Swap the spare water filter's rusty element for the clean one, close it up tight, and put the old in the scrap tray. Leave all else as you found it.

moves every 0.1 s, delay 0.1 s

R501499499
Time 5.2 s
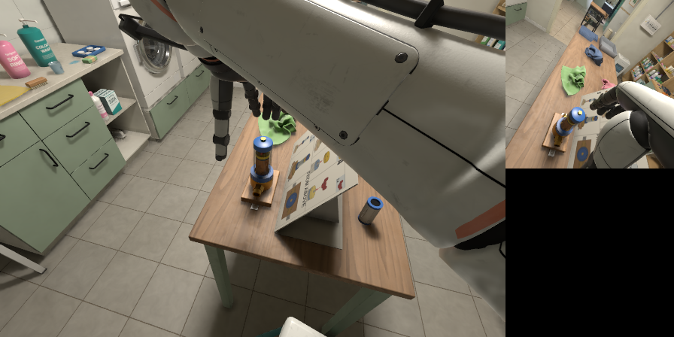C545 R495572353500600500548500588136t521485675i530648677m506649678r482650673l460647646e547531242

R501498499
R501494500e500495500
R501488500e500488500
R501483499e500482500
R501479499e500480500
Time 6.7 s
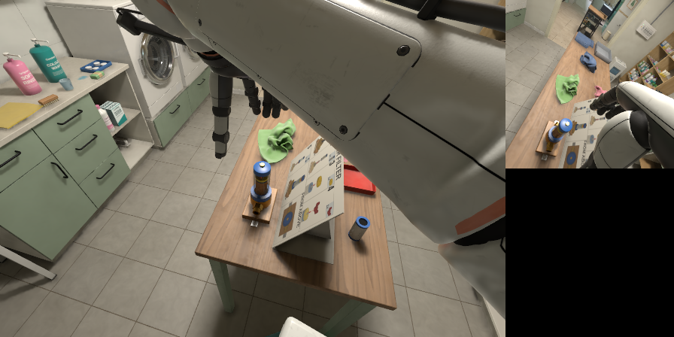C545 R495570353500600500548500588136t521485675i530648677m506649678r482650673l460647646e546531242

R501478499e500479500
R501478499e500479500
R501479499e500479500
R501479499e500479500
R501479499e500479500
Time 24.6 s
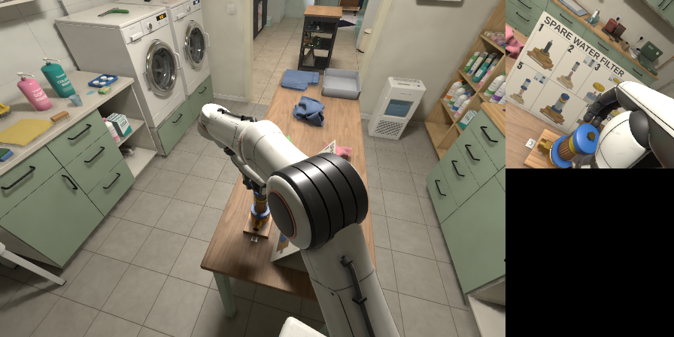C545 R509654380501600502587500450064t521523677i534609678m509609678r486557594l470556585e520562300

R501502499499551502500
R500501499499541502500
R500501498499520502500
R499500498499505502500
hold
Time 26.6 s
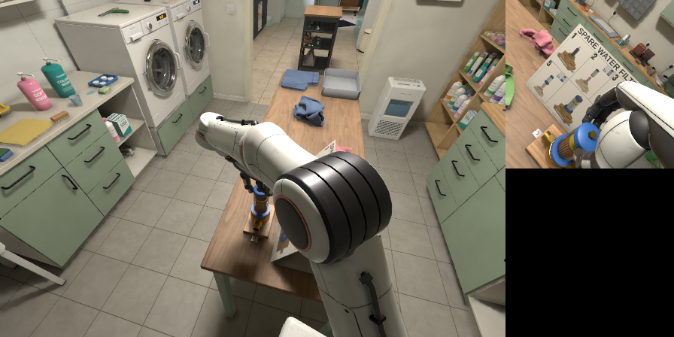C545 R508655380499600499600501509046t523533676i534600678m509602677r486557589l470556580e522552289

R502497497502450500500r500501496l500501497
R502497497502451500500r500501496l500501497
R502497498501453500500
R502498498501452500500m499486495r499501497l500501497
R503498498501461500500
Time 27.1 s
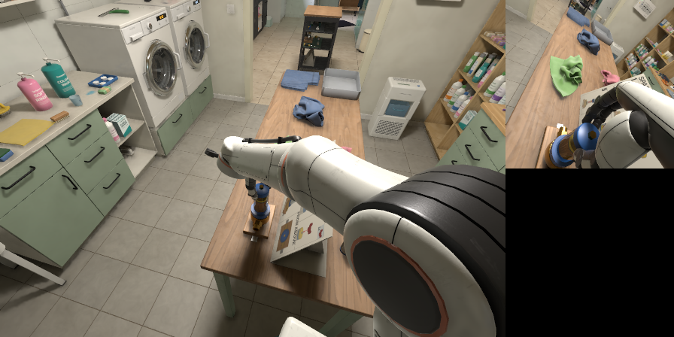C545 R508654379500600499552501585046t523533677i534600678m509601678r486558583l470558575e533538270

R503498498501472501500r499502498l500501498
R503498498501478501500
R503498498501479501500
R502498498500480501500t500532491r500502498l500501499
R502498498500483501500
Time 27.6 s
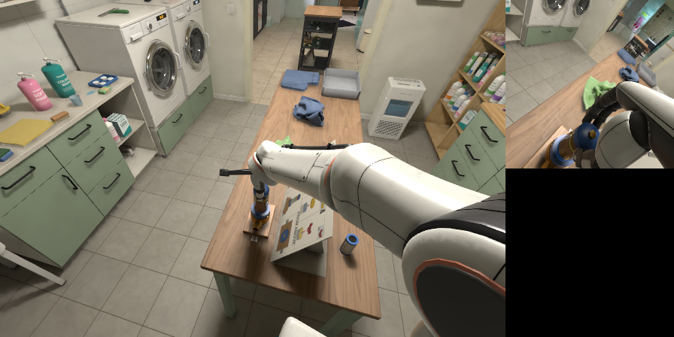C545 R508654379500600500503500600046t523534677i533600678m509602678r486559581l469559573e540535262

R502498498500485500500
R502498499500487500500
R502498499500488501500
R502498499500488501500
R502498499500488501500
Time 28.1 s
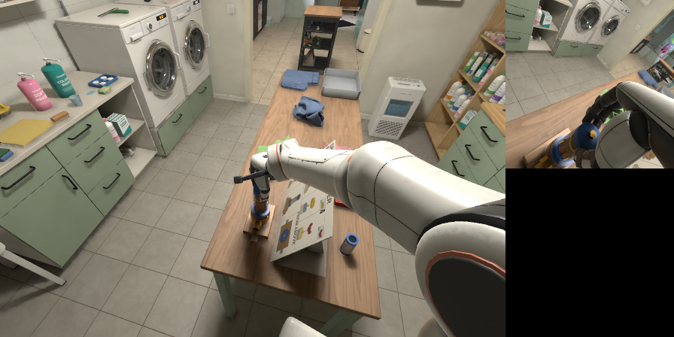C545 R508654379500600500474500597046t523534677i533601678m509602678r486561579l469560572e543534262

R502498499500487500500
R502498499500487500500
R502498499500485501500
R502498499500483501500
R502498499500482501500
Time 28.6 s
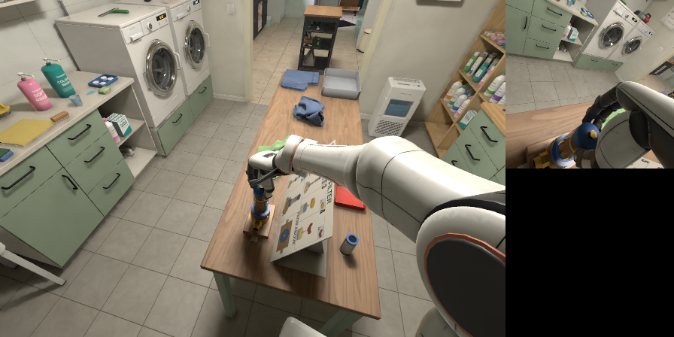C545 R508654379500600500452500588046t523534677i533601678m509602678r486561579l469560572e544535264

R501498499500482501500
R501497499500483501500t499531491i498483496
R501497499500480501500
R501497500500472500500
R502497500500465500500
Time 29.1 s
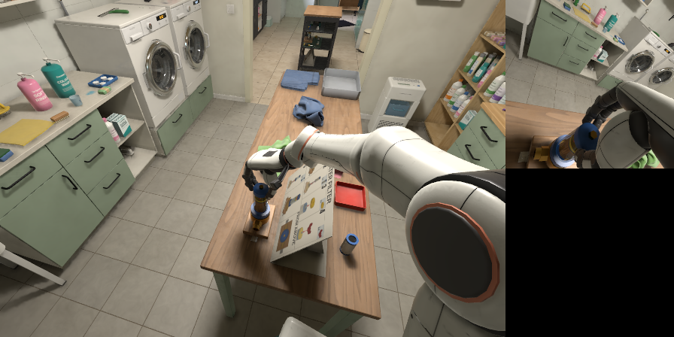C545 R508654378501600501419500559046t521534676i533600678m508602678r486561579l469560572e546538273

R502497500499459500500
R501497500499454501500
R501497500499463501500
R501497500499483500500
R500497500499495500500
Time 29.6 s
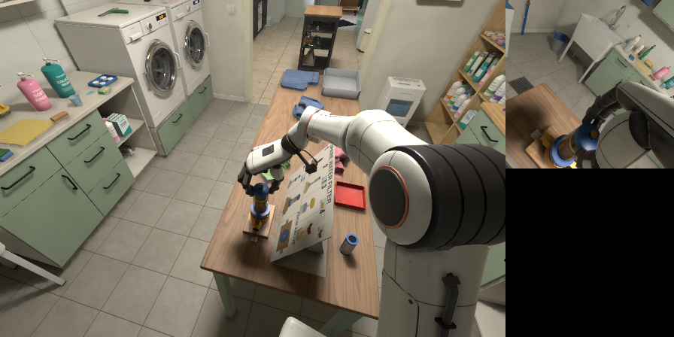C545 R509654378500600501400500499046t521534676i533600678m508602678r486561579l469560572e546546288

hold
Rt502532491
R500497499500501500500t501516497i499492498m500492498
R500497499500502500500t500499500i500499500m500499500
R500497499500503500500i500501500m500501500
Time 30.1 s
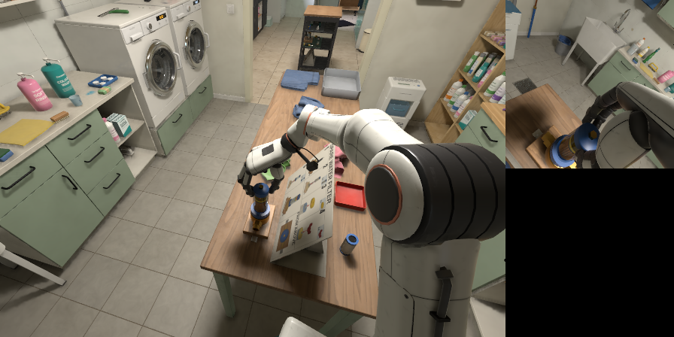C545 R509654378500600500400500500047t521532677i534600678m509602678r486561579l469560572e546547289

R500498499500503500500t500499500i500502500m500502500
R501498499500503500500t500499500i500503500m500502500
R501499499500503500500t500499500i500503500m500503500
Rt500492500i500507500m500507500r500498505l501498505
R500499498500502500500t500493500m500505500l500499505
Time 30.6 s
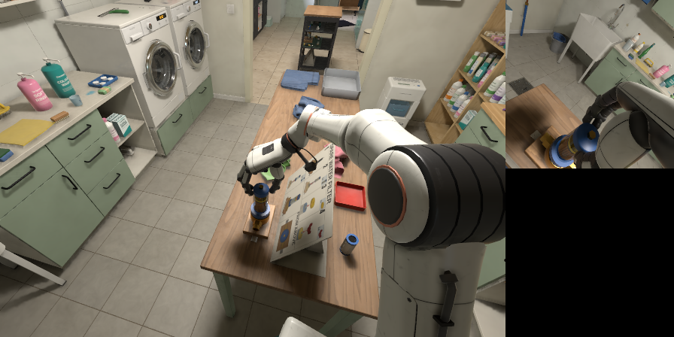C545 R509654379500600500400500505056t521529677i534605679m509607678r486560580l469559573e547546288

R500499498500511500500m500502500r500498510l501497508
R500499498500527500500r500498507l500499505
R500498498501537500500t501500500r500500505l500499502
R500498498501540500500r500500503l501498504
R500498498502538500500r500500503l501498504
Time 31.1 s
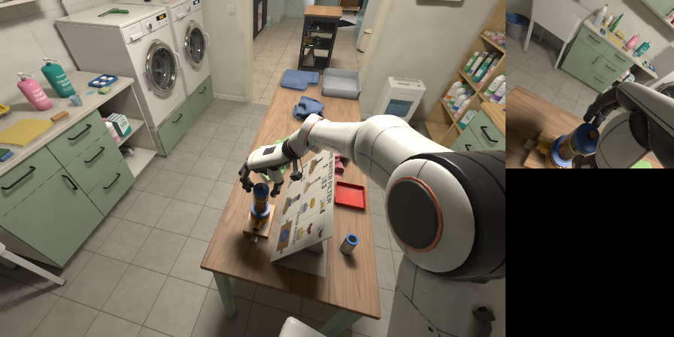C545 R508654379500600499411501545064t521524677i534609678m509609678r486558590l469557580e546541280

R500499498502530500500
R500498498502522500500r500499502
R500499499501519499500
R500499499501518499500
R500499499501517499500
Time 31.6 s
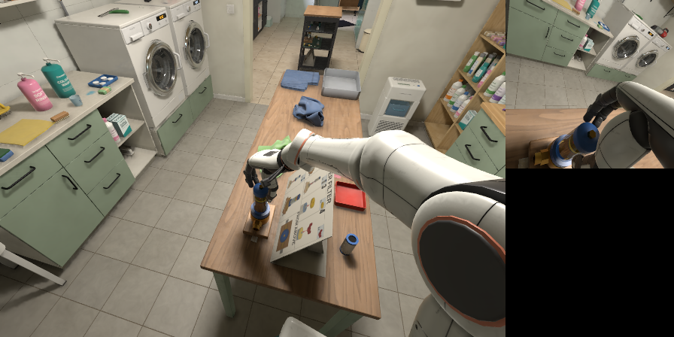C545 R508654379500600499446500584064t521524677i534609678m509609678r486557593l469555584e545535266

R500499499501517499500
R500499498500515500500
R500498499501513500500
R501499499501513499500
R500500499500512499500
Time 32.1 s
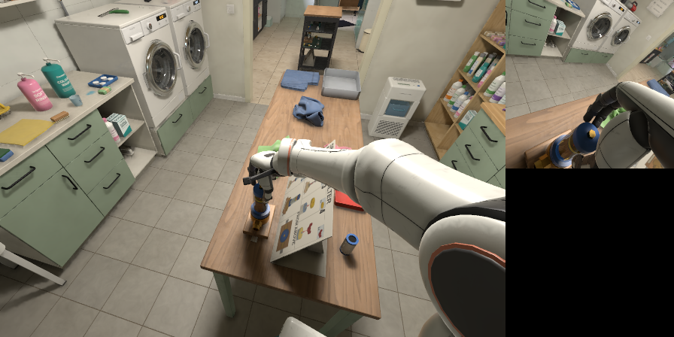C545 R508654379499600500470500595064t521524677i534609678m509609678r486557594l469555584e544534263

R500499499500512499500
R501499499500513499500
R501499499500513499500
R501499500500513499500
R500499500500516500500
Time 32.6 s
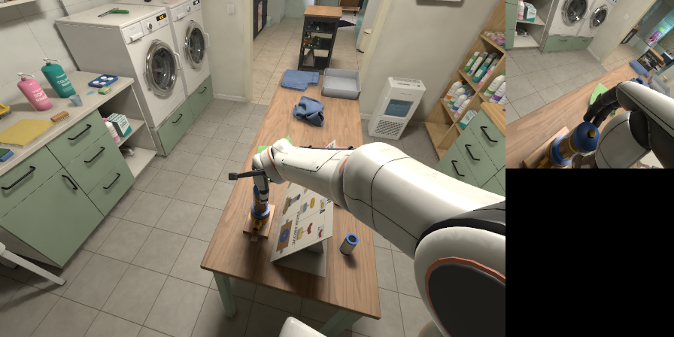C545 R508654379499600500496500600064t521524677i534609678m509609678r486557594l469555584e542534262

R500499500501519500500
R500499500501521499500
R501499499500521499500
R501499499500525499500
R500499500500536499500
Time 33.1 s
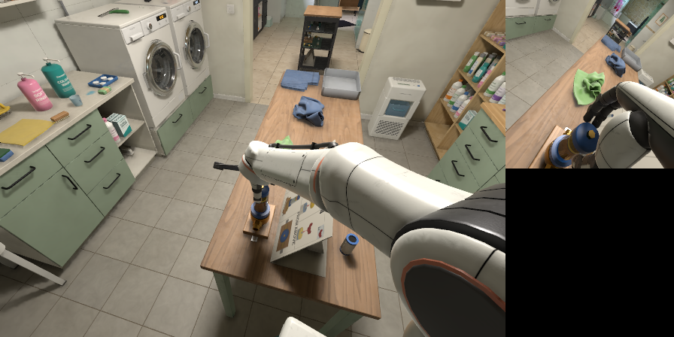C545 R508654379499600500530500595064t521524677i534609678m509609678r486557594l469555584e539535263

R499500500499545500500
R499501500499548500500
R500501499499548499500
R500501499498550499500
R500501499498551500500
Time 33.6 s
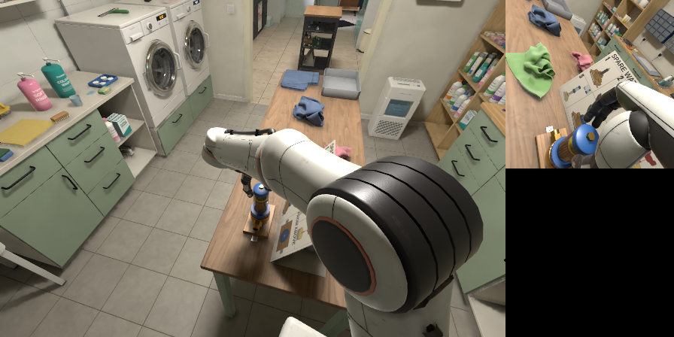C545 R508653380499600502595500531064t521524677i534609678m509609678r486557594l469555584e525545281

R501502499498551500500
R501502498498551501500
R500502498498550501500
R500501499498550501500
R500502499498550502500
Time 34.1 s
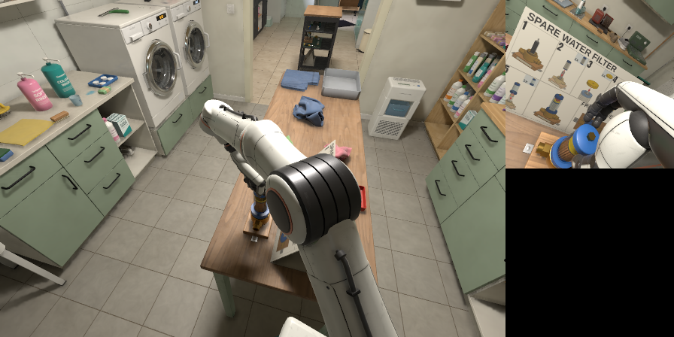C545 R509653380501600502580500440064t521524677i534609678m509609678r486557594l469555584e520565302

R500502499499547502500
R500501498499527502500
hold
hold
hold
